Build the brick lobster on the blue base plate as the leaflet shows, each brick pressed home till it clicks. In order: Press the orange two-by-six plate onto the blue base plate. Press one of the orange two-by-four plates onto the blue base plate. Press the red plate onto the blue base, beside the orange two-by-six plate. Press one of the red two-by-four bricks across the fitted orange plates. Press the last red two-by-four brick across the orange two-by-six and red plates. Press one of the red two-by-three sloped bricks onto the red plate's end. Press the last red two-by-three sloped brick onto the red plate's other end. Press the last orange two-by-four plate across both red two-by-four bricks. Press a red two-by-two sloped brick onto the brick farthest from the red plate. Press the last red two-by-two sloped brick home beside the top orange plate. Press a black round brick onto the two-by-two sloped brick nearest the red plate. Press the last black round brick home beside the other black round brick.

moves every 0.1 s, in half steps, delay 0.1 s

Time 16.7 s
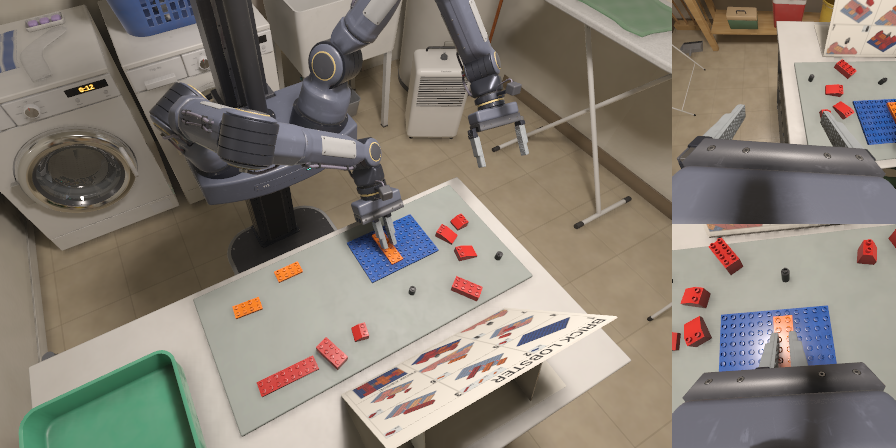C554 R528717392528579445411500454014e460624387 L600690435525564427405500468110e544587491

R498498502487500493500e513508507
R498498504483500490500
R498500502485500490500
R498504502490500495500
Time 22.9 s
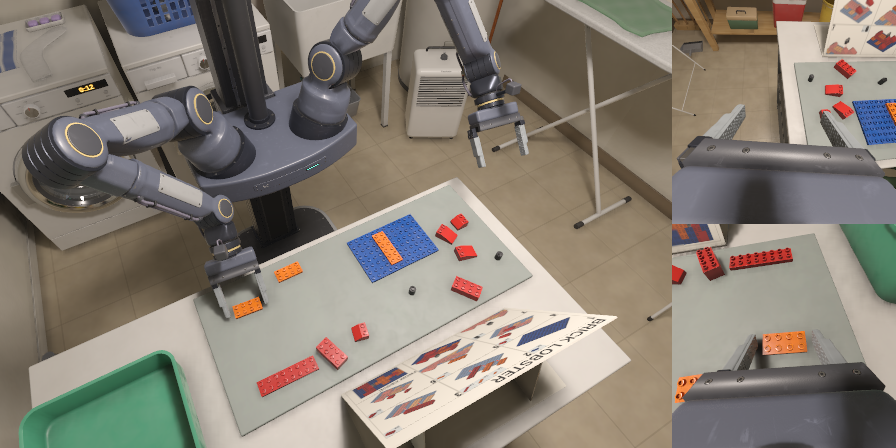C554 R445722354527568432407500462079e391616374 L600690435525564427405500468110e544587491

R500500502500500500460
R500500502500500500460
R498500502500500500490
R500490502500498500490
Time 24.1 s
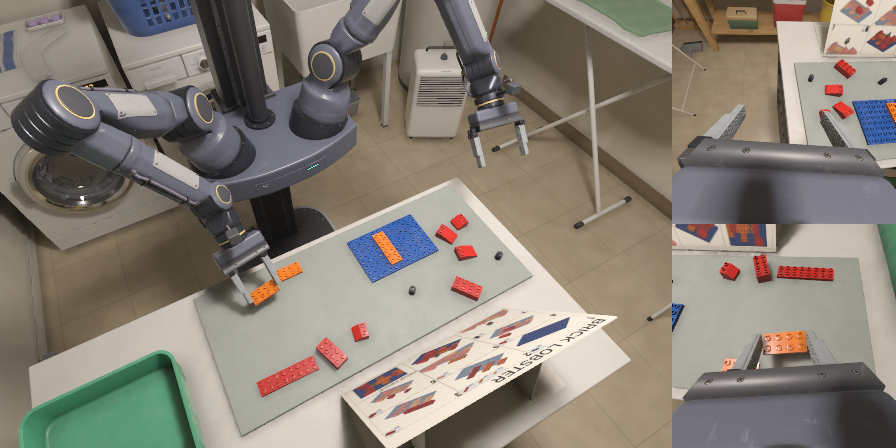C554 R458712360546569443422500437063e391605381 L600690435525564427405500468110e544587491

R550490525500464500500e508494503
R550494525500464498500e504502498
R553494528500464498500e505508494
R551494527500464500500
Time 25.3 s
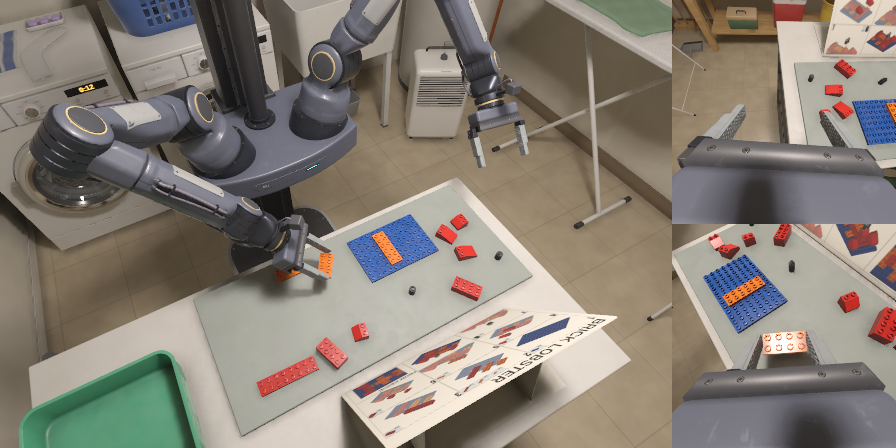C554 R493710376573568495494500400063e396613375 L600690435525564427405500468110e544587491

R550504525500464500500
R549508527500464498500
R549512527500464498500
R548516525500466500500e533558473
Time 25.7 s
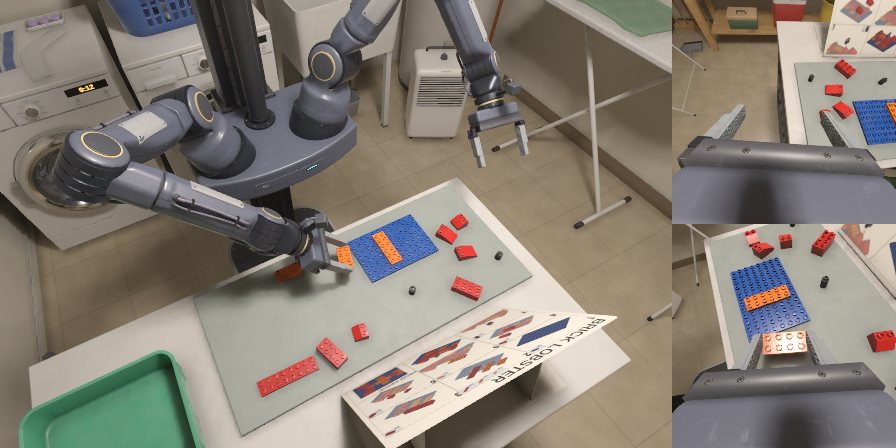C554 R504712382571568515521500402063e401622369 L600690435525564427405500468110e544587491

R544520525500468500500
R532522519500476500500
R519520512500486500500
R508514505500494500500
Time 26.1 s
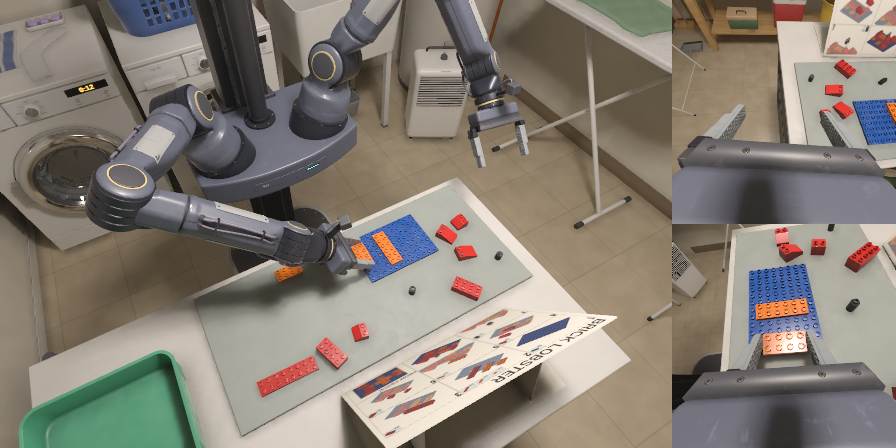C554 R514716387566568532543500410063e409634364 L600690435525564427405500468110e544587491

L498498502
hold
hold
hold
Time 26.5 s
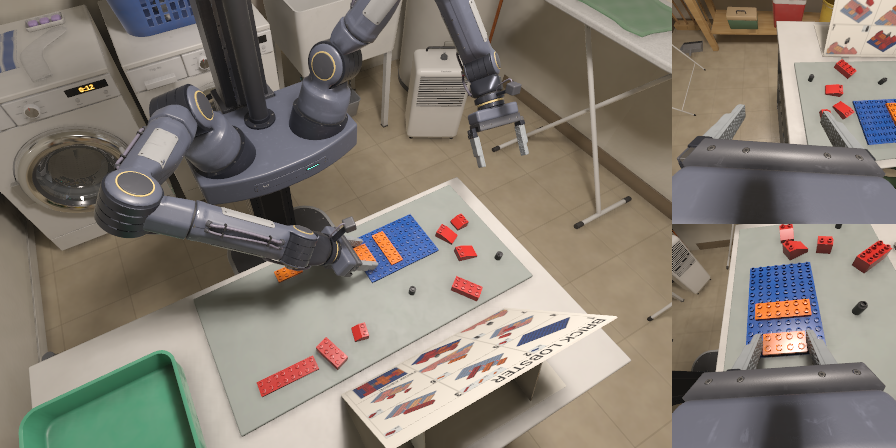C554 R515718387565568533546500411063e411636364 L600690435525564427405500468110e544587491

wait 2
R498502500
R496504500498500498500
R496504500
R498504502
R498506502
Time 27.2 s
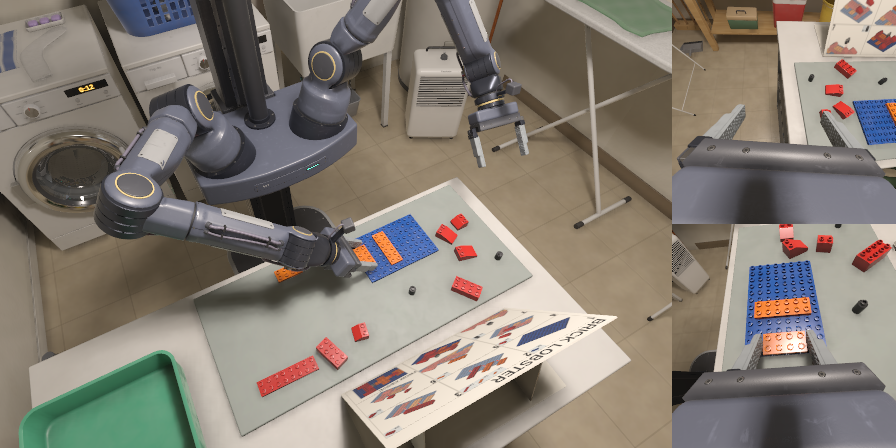C554 R515719387565568533546499411063e410637364 L600690435525564427405500468110e545587491

R498506502
R498508500500500502500
R498510500
R498508500
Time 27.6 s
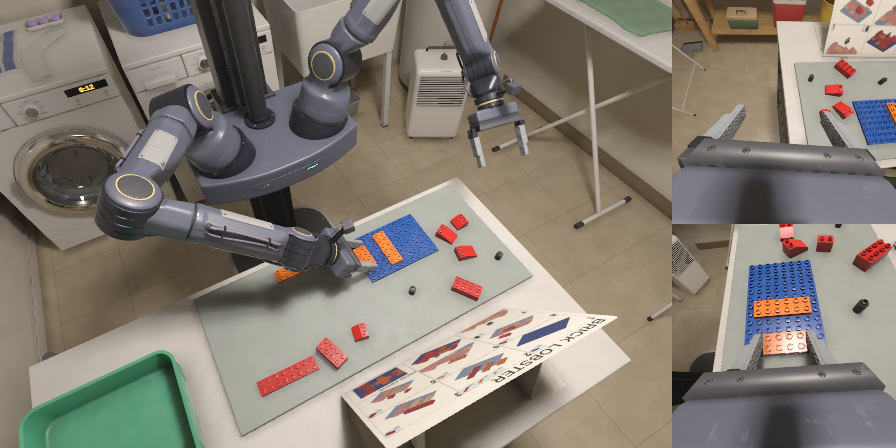C554 R515720387565568533546499411063e410638363 L600690435525564427405500468110e545587491

R498506500
R498504500
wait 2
R498504500500500500510
R498504500500500500508
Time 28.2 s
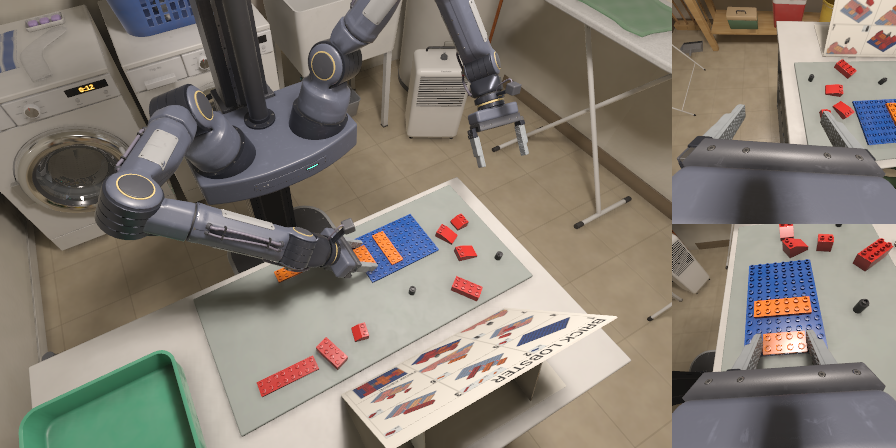C554 R515720387565568533546500411063e410638363 L600690435525564427405500468110e545587491

hold
hold
R498494502
R498488502
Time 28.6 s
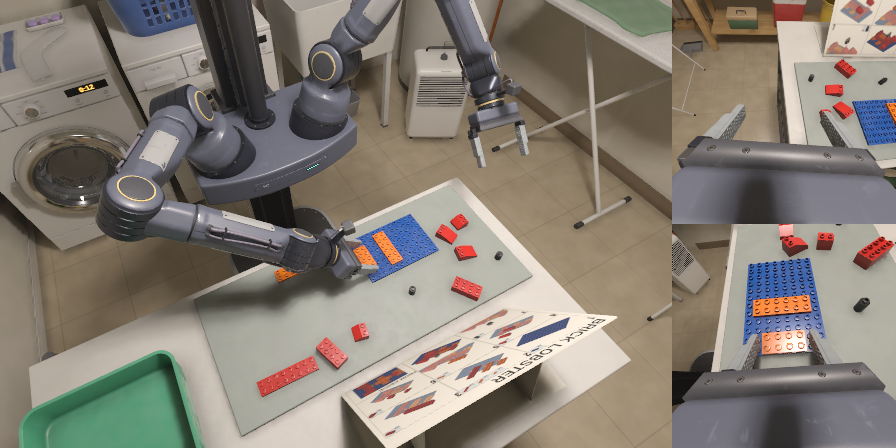C554 R515720387565568533546500411071e410638363 L600690435525564427405500468110e545587491

R498482502
R498480502
R498484502
hold
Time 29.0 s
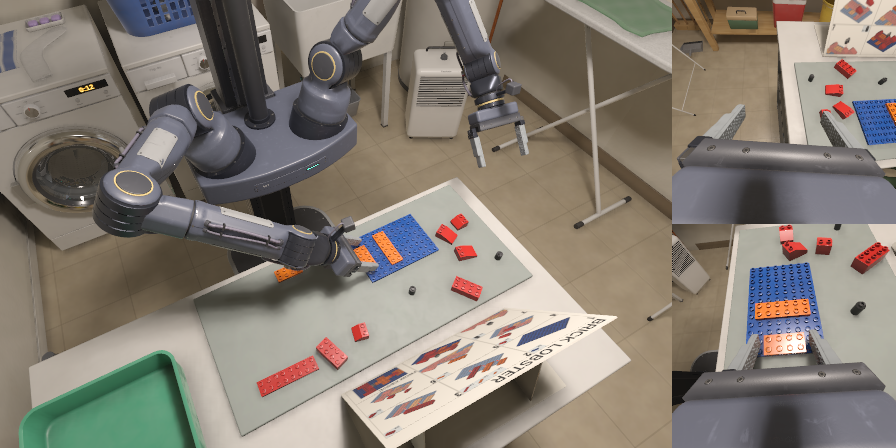C554 R515717387565568533546500411071e410636364 L600690435525564427405500468110e544587491

hold
hold
R498498502500500500460
R498498502500500500460
R498498500500500500460
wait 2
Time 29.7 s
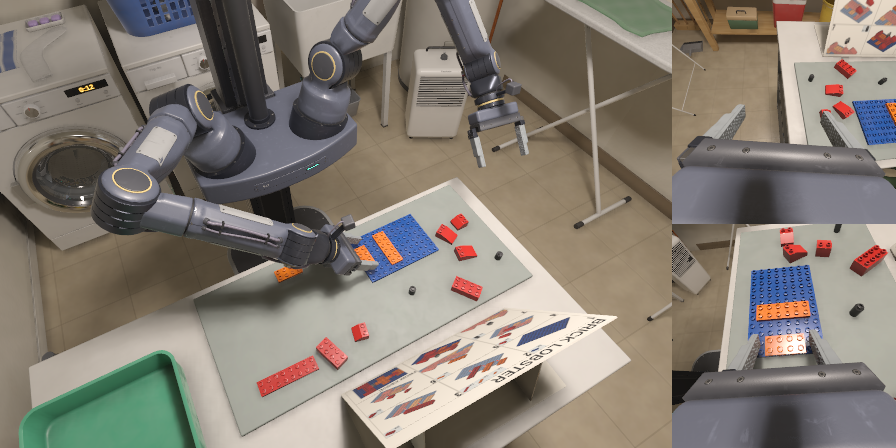C554 R514716387565568533546500411065e410635364 L600690435525564427405500468110e545587491

R500498502500500500460
R500498502500500500471
R498500502
hold
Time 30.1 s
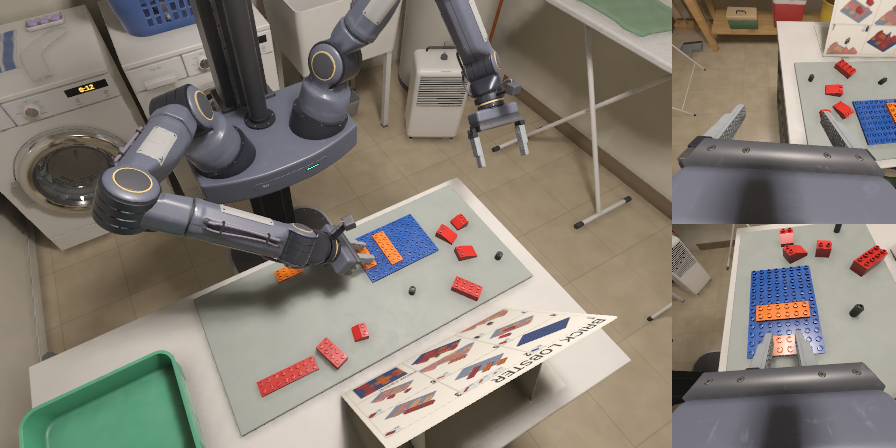C554 R515716387565568533546500411031e410635364 L600690435525564427405500468110e545587491

hold
hold
hold
R498502502
R500508502
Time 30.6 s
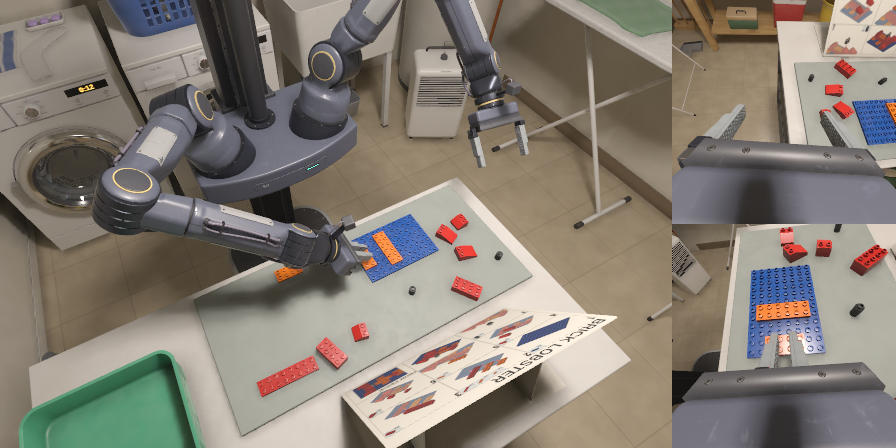C554 R515717387565568533546500411014e410635364 L600690435525564427405500468110e545587491

R500514502
R500520502
R498522502
R496530502
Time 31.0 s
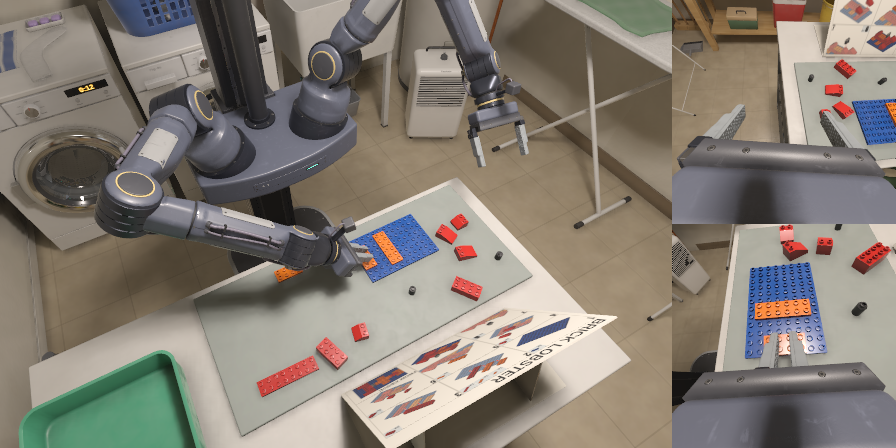C554 R515719387566568533546499411014e411637364 L600690436525564427405500468110e545587491

R496528502
hold
R496520502
R496506502
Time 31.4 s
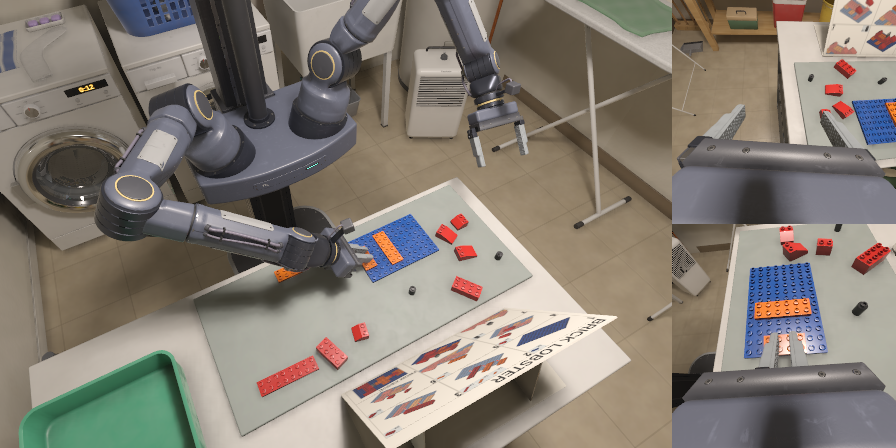C554 R515719387567567534546499411014e410639363 L600690436525564427405500468110e545587490

R496500502
R496498502
hold
hold
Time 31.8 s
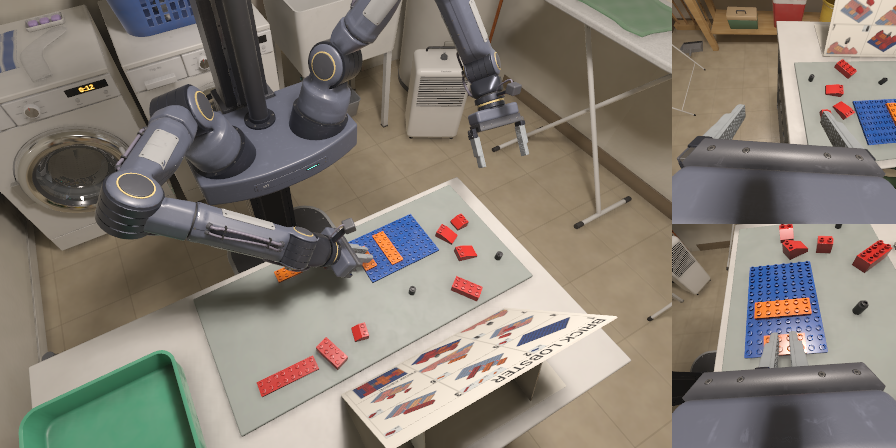C554 R515719387565568534546500411014e411637364 L600690435525564427405500468110e545587491

hold
R498484500500500500533
R493468493
R477458470498500502500e467478507
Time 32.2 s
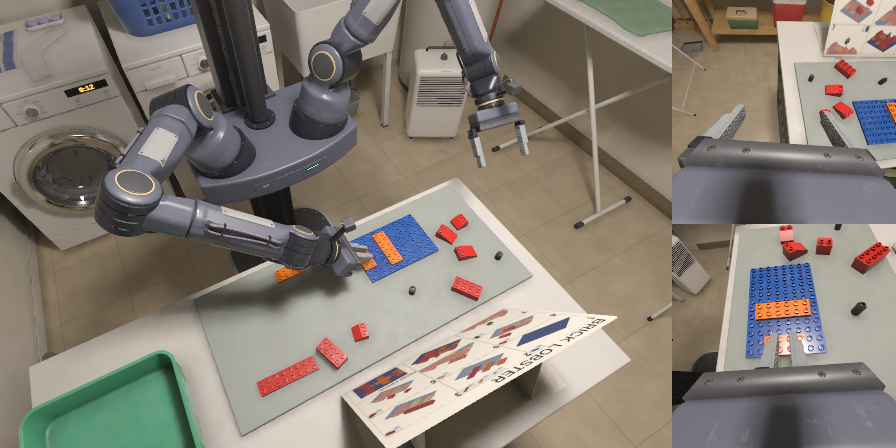C554 R515717387565568534546500411014e411636364 L600690435525564427405500468110e544587491

R462456444498500504500e451482507
R451466427498500504500
R446474420498502504500
R444484420498502504500
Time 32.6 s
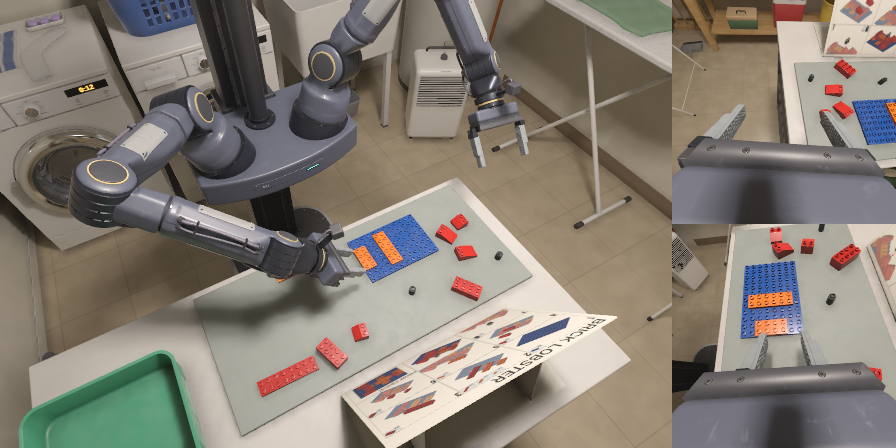C554 R506709374563570532545500411047e402631366 L600690435525564427405500468110e544587491

R444488418498500504500
R442492416498500504500e468514501
R444496418497502506500e474516499
R444500418497502506500
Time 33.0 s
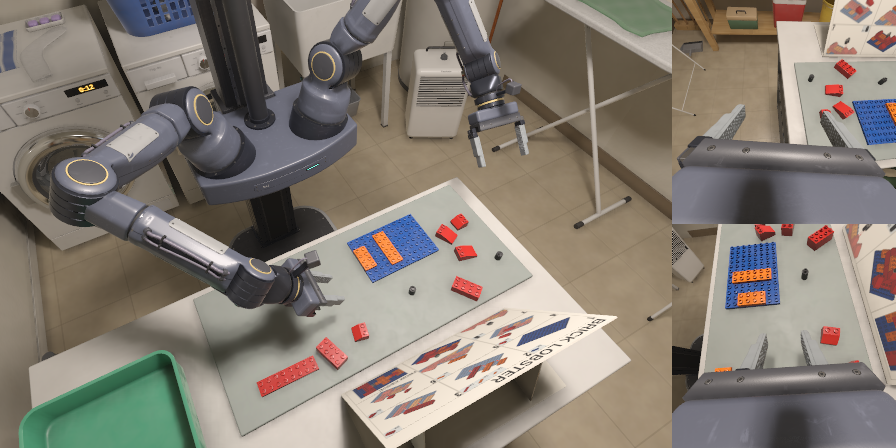C554 R495707358562573531545500411047e393632367 L600690435525564427405500468110e544587491

R442502416497502506500
R442504418
R444508418498500504500
R446512418497500506500
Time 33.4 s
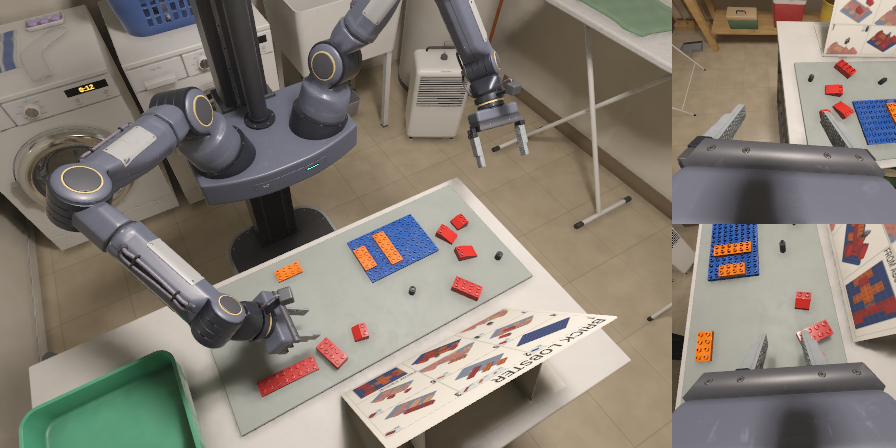C554 R481707337559575529544500410047e390635366 L600690435525564427405500468110e545587491

R448516420497502506500e511536489
R453522431498502504500
R458528439498502504500
R474526463
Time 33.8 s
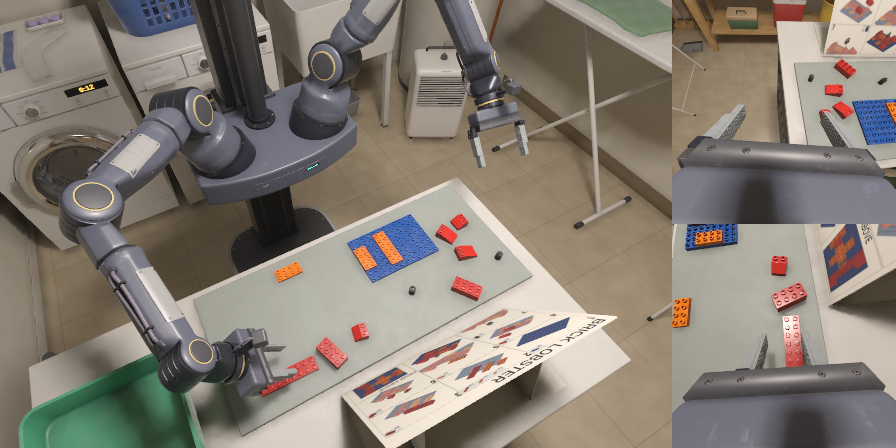C554 R470712320557578527543500410047e392642364 L600690435525564427405500468110e545587491

R487520485498500502500
R496512498
R498502500
hold
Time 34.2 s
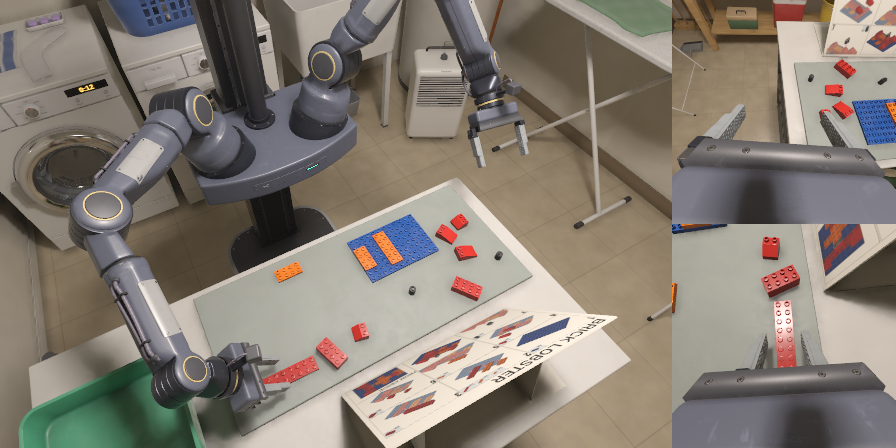C554 R468716316556579526543500410047e394646363 L600690435525564427405500468110e545587491

hold
R509508507
R519516510
R519524510
R513526507
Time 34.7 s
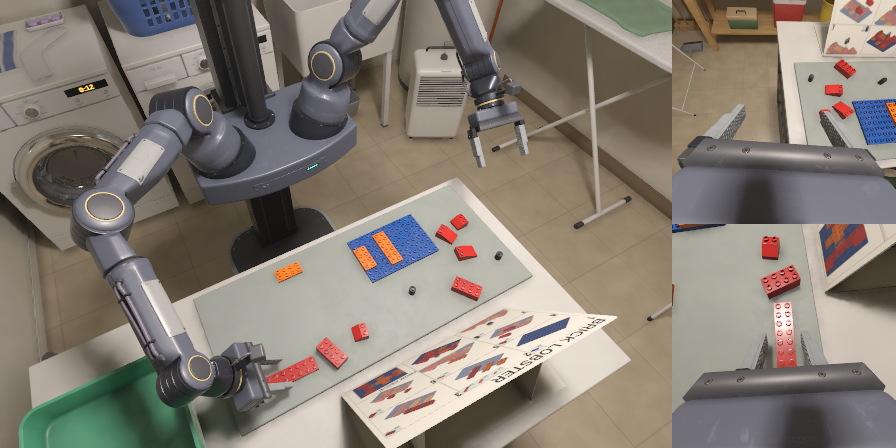C554 R469717317556579526543500410047e395647363 L600690435525564427405500468110e545587491

R506520505
R502512502
hold
hold
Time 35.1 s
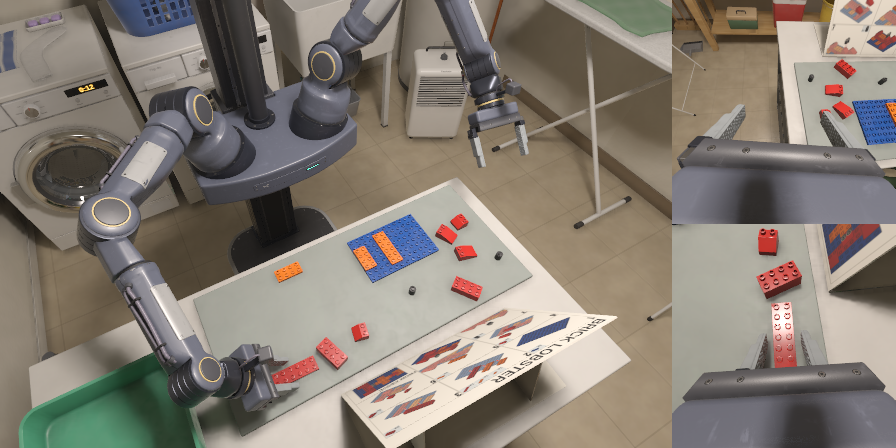C554 R472722317556579526543500410047e396650362 L600690435525564427405500468110e545587491

hold
R498498502500500500460
R498498502500500500460
R498498502500500500460
R500498502
hold
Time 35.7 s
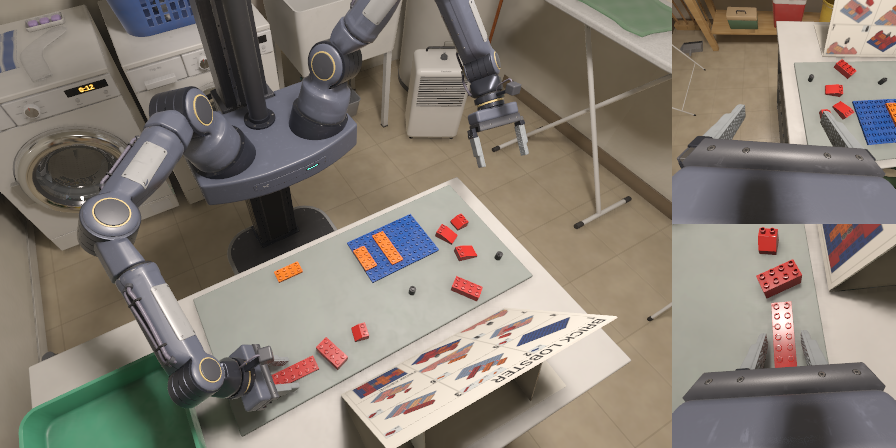C554 R472722318556579526543500410043e396650362 L600690435525564427405500468110e545587491

R500498502500500500464
hold
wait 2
Re512488499
Re524474498
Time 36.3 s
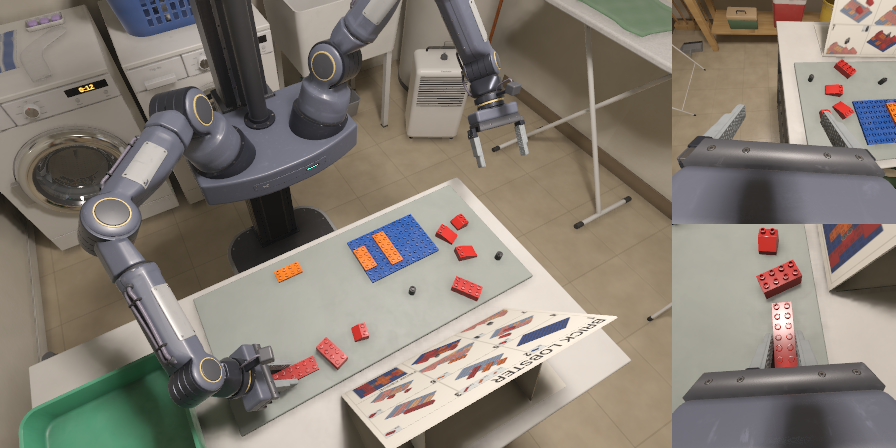C554 R472722318556579526543500410031e396650362 L600690435525564427405500468110e545587491

Re530466501
Re530470501
Re532474501
R498500502e532478501
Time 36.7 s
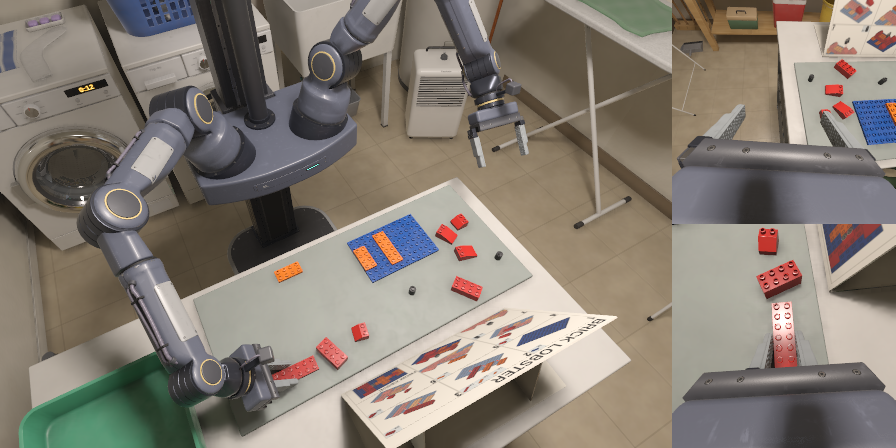C554 R472722318556579527543500410031e402643363 L600690435525564427405500468110e544587491

Re530480503
R498498502e532482503
R498482502e524478504
R502462502
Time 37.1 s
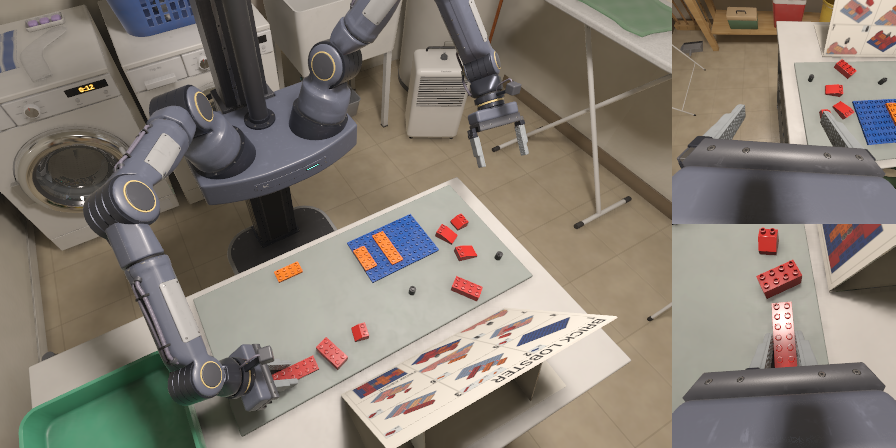C554 R472722318556579526543500410031e408638363 L600690435525564427405500468110e544587491

R512448517500508500500
R527446533500516500500
R543460551500526500500
R556480566500534500500
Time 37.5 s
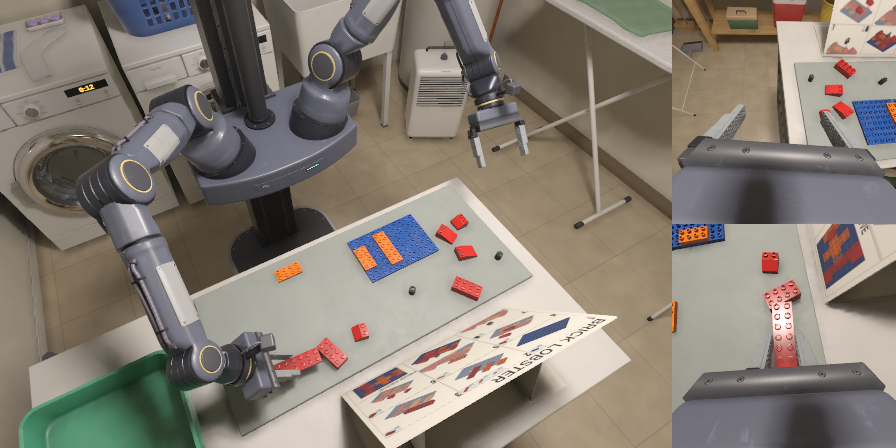C554 R475713321557579523537500407031e408627367 L600690435525564427405500468110e544587491

R559492572500538500500
R559494570500538500500
R561496571500538500500
R559496570500538500500
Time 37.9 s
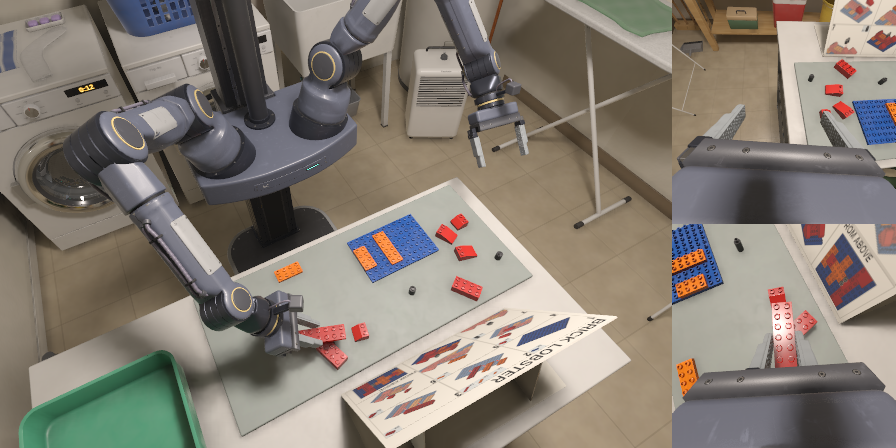C554 R488710336561579506510500401031e410613374 L600690435525564427405500468110e544587491

R561498573500538498500
R561498573500538500500
R561498571500538500500
R561498571498538500500
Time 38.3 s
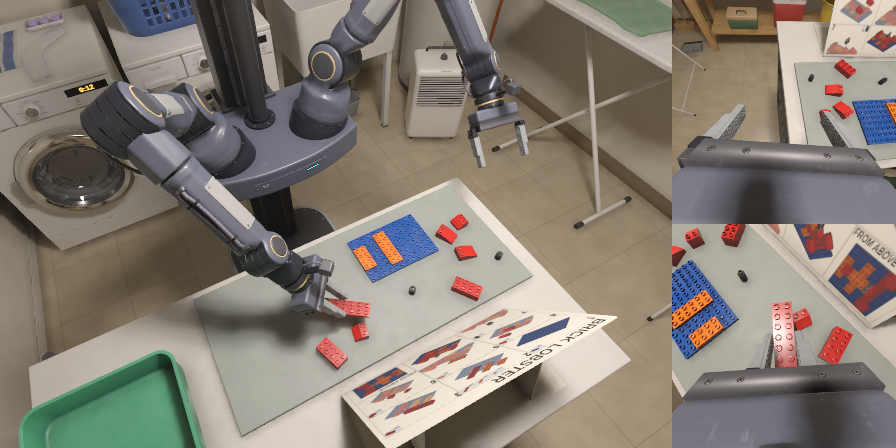C554 R500710349561579491485501401031e419605380 L600690435525564427405500468110e544587491

R559502570498538500500
R557502570500538500500
R557502570500538500500e610482586
R557502570498538500500e612488604
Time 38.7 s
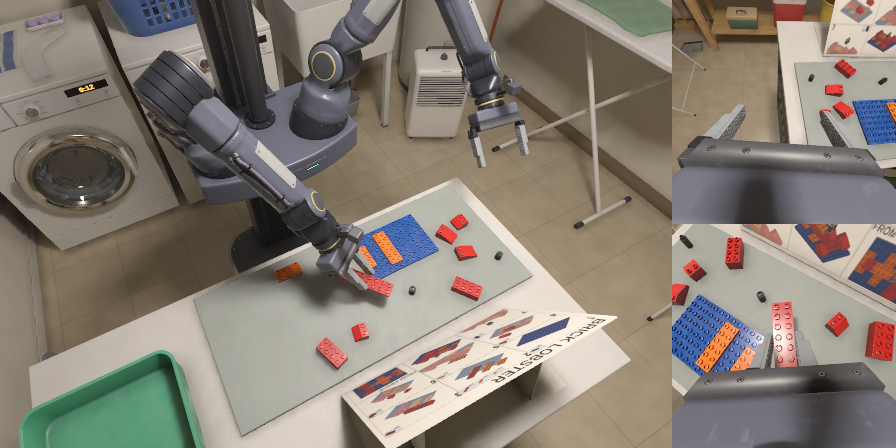C554 R515710367555579472454501411031e439600391 L600690435525564427405500468110e544587491

R559502570498538500500e607496613
R559504572500538500500e597506614
R559506572500538500500e579520596
R557512572500538500500
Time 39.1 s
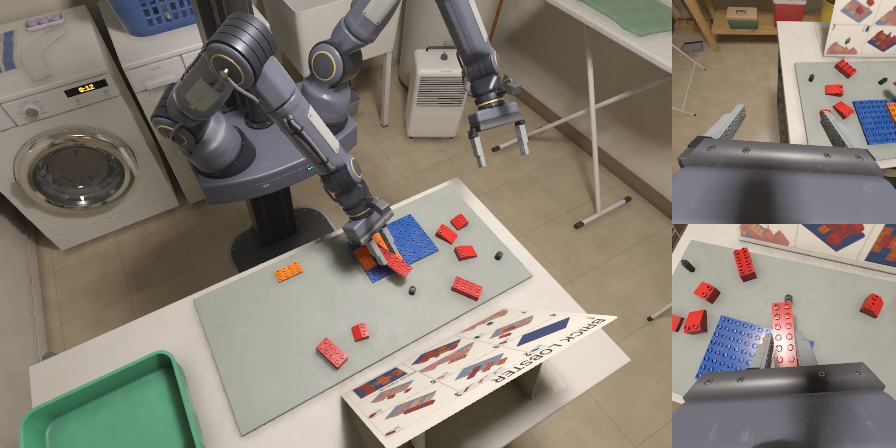C554 R528711382544579457430500428031e462599415 L601690436525564427405500468110e544587491

R555518572500536500500
R548522563500532500500
R530524543500522500500
R512524519500510500500
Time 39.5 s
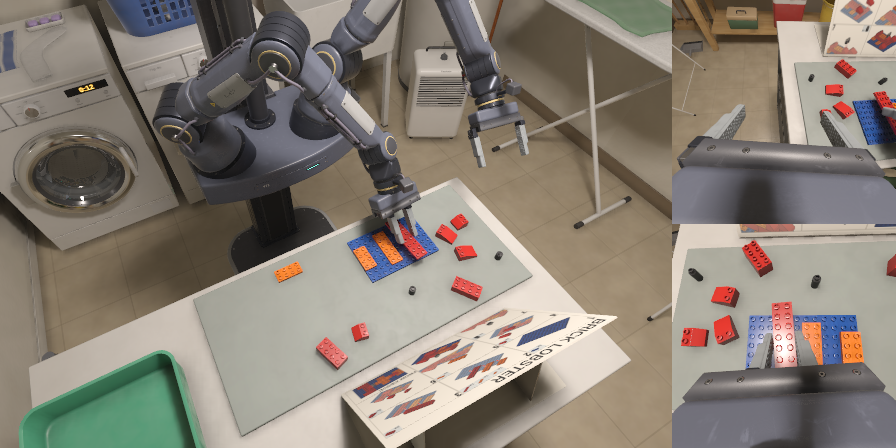C554 R541715397531579446414499450031e475607427 L600690435525564427405500468110e544587491

R502514504502504498500
hold
hold
hold
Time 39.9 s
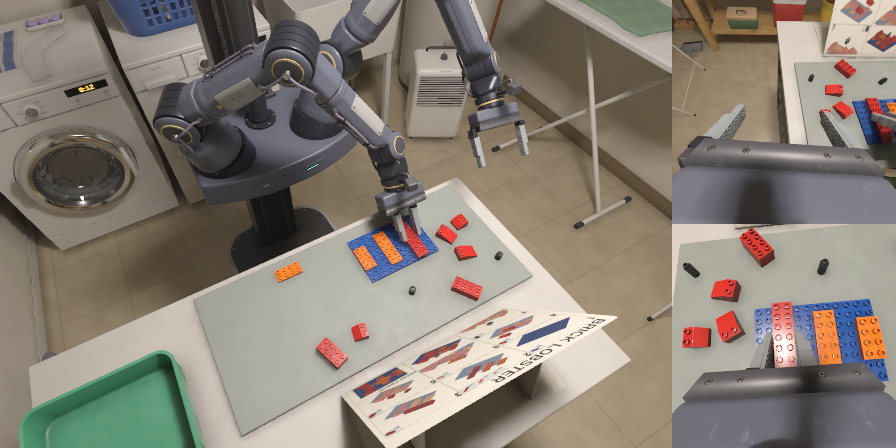C554 R543719399528579445411500454031e478611429 L600690435525564427405500468110e544587491

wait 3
R496500502498500500500
R496502502
R498504502
R498504502
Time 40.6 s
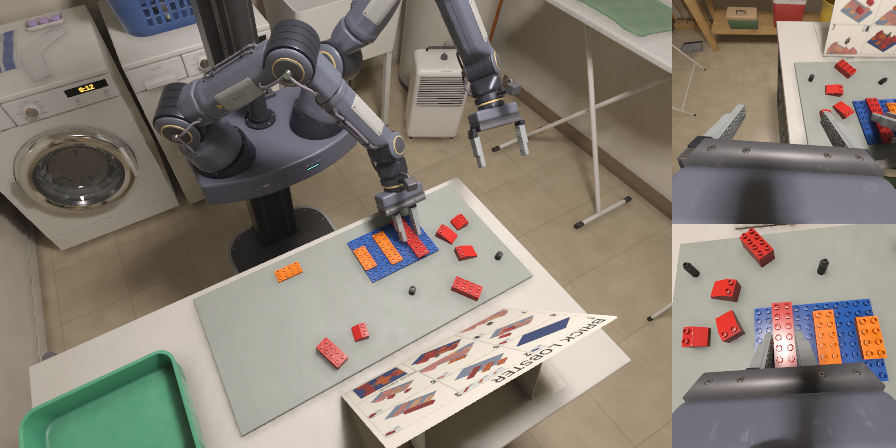C554 R543719399528579445411500454031e478611430 L600690435525564427405500468110e544587491

R498506502
R498506500
R498510500502500500500
hold
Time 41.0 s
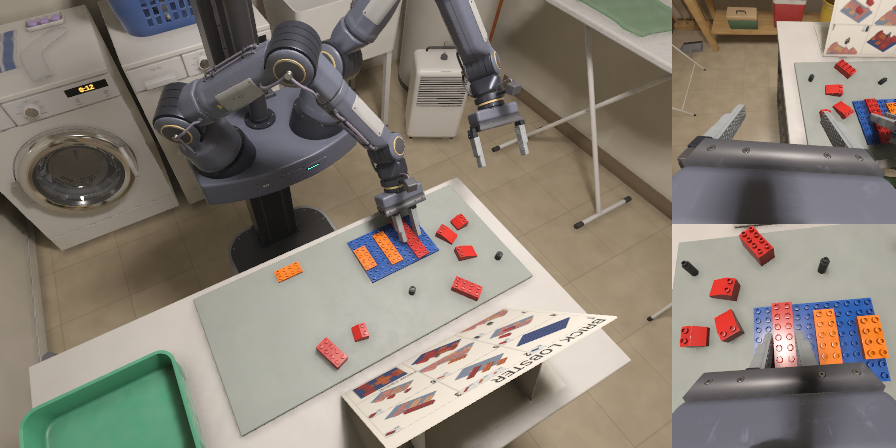C554 R543720399528578445411500454031e478612430 L600690435525564427405500468110e544587491

hold
R496506500
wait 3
R498504502500500500510
R498504502500500500508
